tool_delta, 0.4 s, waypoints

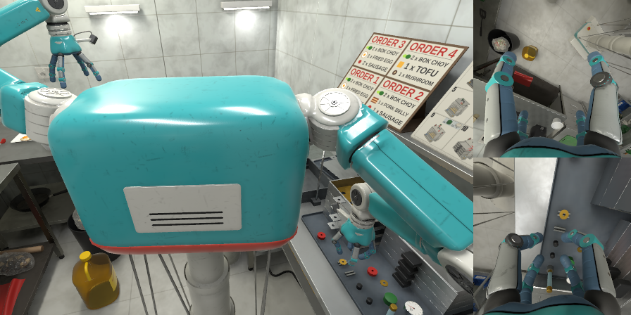R 314 639 511, -1 100 1, 94 2 -33, 42, tips 0 -27 123, 28 0 123, 0 28 123, -28 0 123. L -520 210 859, 0 100 0, 100 0 2, 126, tips 0 73 123, 73 0 123, 0 -73 123, -73 0 123. Base. Camera 746, -1 52 86, 100 2 0

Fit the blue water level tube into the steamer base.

R387599490498501535500i500500500m500500500r500500500 L501500500 B500500500
